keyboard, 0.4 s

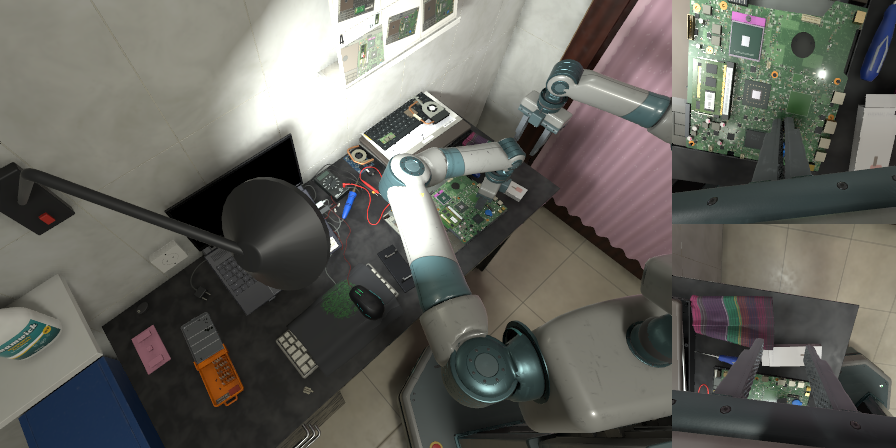R 541 984 789, 0 100 0, 64 0 -77, 56. L 411 1107 649, -1 100 0, 53 1 85, 4. Base. Camera 1131, -5 88 47, 100 5 0

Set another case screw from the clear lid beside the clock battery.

L> a1 f2 s2 q10 x4
